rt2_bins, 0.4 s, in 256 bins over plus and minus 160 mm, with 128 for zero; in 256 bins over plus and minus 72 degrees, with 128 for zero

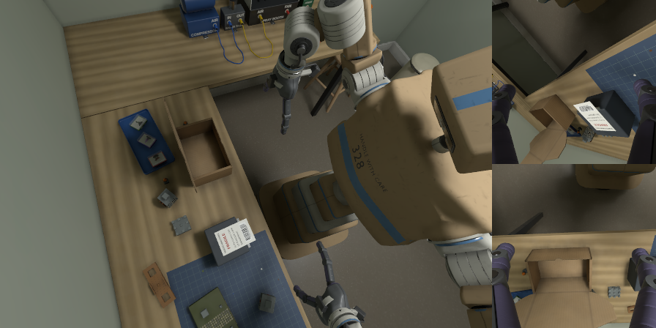R 321 -255 304, 0 0 -100, 0 100 0, 126, tips 0 -74 146, 0 74 147. L 353 183 173, -8 -60 -80, 55 64 -53, 126, tips 0 75 146, 0 -74 147. Base. Camera 564 65 828, -20 -32 -93, -95 30 10

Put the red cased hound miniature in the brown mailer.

0 128 128 128 128 128 128 0 128 128 128 128 128 128 128 128 128 128 128 128 0 128 128 128 128 128 128 174 52 136
